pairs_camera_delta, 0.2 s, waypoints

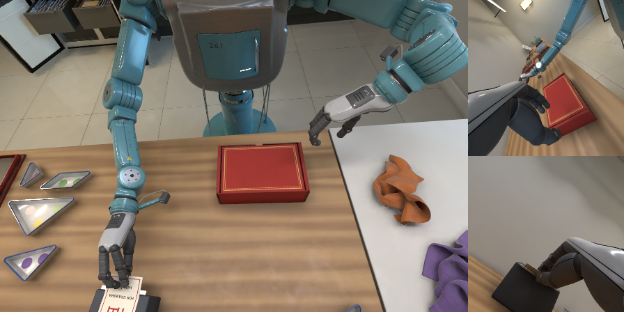R -233 259 505, 15 99 0, -13 2 -99, 0, tips 15 39 125, 21 53 126, 4 56 125. L 214 -47 540, -1 55 84, 98 -17 13, 45, tips 15 -17 124, 21 -77 125, 4 -77 125. Base. Camera 633, -7 -53 -84

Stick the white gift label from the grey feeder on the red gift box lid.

R: position x=-1 y=-14 z=-13 rotation rx=+0.0 ry=-0.1 rz=+0.0 grip=-1 thumb thumb_x=+1 thumb_y=+11 thumb_z=-5 index index_x=-1 index_y=-9 index_z=-4 middle middle_x=+0 middle_y=-4 middle_z=-2 | L: position x=+0 y=+0 z=+0 grip=+1 thumb thumb_x=+0 thumb_y=+0 thumb_z=+0 index index_x=+0 index_y=+0 index_z=+0 middle middle_x=+0 middle_y=+1 middle_z=+0 | base forward=+0 left=+0 turn_left=+0.0
